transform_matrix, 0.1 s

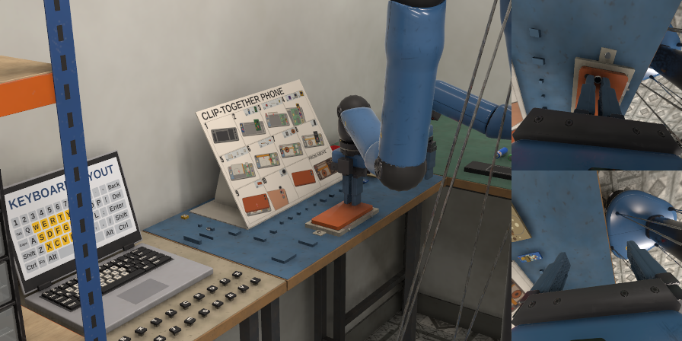R 293 -214 66, 0 0 -100, -100 3 0, 94. L 352 -28 33, 0 0 -100, -100 0 0, 12. Base. Camera -528 1428 706, 60 -73 -33, -78 -62 -3
right matrix: -0.032 -0.999 0.000 0.293 -0.999 0.032 0.003 -0.214 -0.003 0.000 -1.000 0.066; gripper: 0.094
left matrix: 0.003 -1.000 -0.001 0.352 -1.000 -0.003 0.001 -0.028 -0.001 0.001 -1.000 0.033; gripper: 0.012
base: 0.000 0.000 0.000

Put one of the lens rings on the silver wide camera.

right matrix: -0.032 -1.000 0.000 0.293 -0.999 0.032 0.003 -0.214 -0.003 0.000 -1.000 0.066
left matrix: 0.002 -1.000 -0.001 0.352 -1.000 -0.002 0.000 -0.028 0.000 0.001 -1.000 0.031; gripper: 0.027
